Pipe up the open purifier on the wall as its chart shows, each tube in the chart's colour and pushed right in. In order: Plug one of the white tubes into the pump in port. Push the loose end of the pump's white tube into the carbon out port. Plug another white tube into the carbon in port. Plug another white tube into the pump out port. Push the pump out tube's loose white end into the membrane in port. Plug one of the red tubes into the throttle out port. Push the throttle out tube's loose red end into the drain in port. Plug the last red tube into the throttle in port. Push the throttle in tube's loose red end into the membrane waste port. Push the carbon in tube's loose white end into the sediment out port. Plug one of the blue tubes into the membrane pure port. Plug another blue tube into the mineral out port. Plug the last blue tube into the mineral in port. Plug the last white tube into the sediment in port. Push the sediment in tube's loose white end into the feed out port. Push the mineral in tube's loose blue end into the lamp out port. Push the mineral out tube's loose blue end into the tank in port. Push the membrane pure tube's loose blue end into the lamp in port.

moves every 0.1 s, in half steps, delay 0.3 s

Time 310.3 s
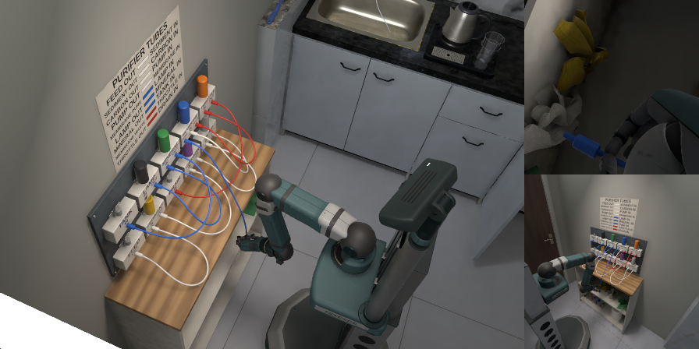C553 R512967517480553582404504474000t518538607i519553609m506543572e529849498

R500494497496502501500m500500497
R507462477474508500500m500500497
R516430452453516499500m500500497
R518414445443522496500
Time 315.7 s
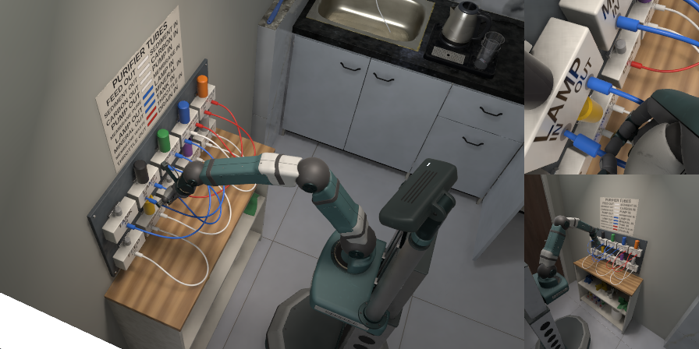C553 R437855479430559461521570568000t518538607i519553609m507545563e553778460

R492500503
hold
hold
hold
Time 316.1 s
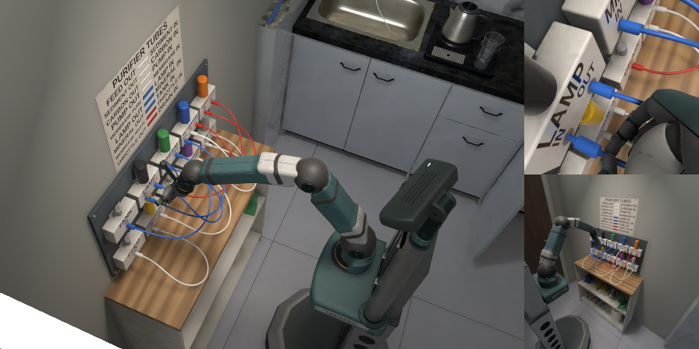C553 R437855480430559461522570568000t518538607i519553608m507545563e552779460

hold
hold
R494500502t502516490i503485490
R492500503t502517489i503484489
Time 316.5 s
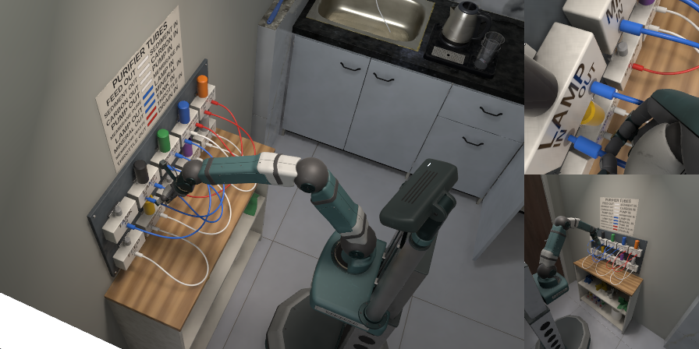C553 R436855480430559461522570568000t518538607i519553608m507545563e552779460

R488500504
R485502504
R485502504
R484500505
R479502506
R478502507
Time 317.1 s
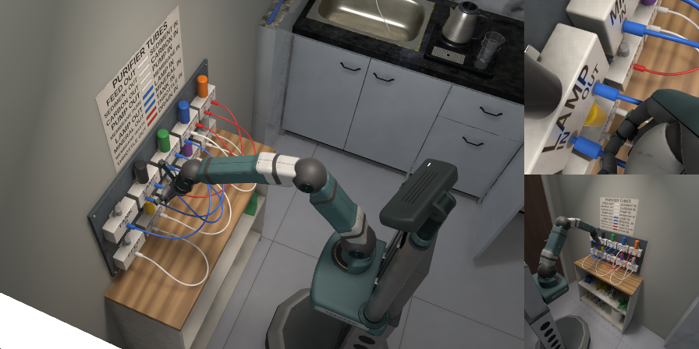C553 R435855481430560461522570568000t518538607i519552608m507545563e551780461

R475502507
R477502506
R478500504
hold
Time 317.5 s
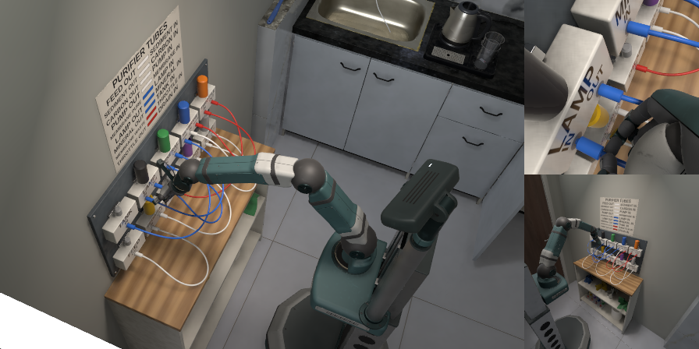C553 R434855481429559461522570568000t518538607i519552608m507545563e549781461

hold
hold
R486500501t502516490i503486490m500500501
R493500501t501509494i501493494m500499504
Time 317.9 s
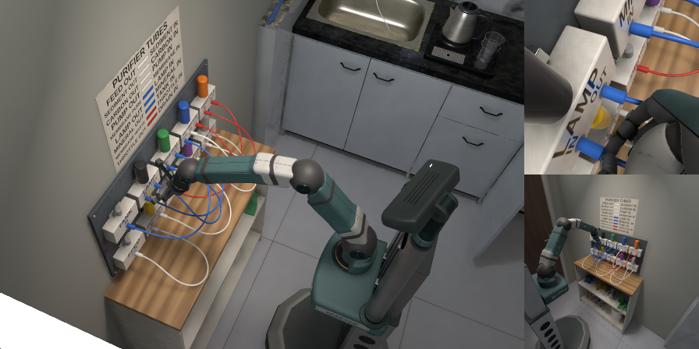C553 R433855482430560461522570568000t518538607i519552608m507545563e549782461

R501498502t500499498i499504498m500500507
R508492504500500500500t500494500i499509500m500499509
R516482510500502500500t500494500i499509500
R529472511t500494501i498510501m499499505
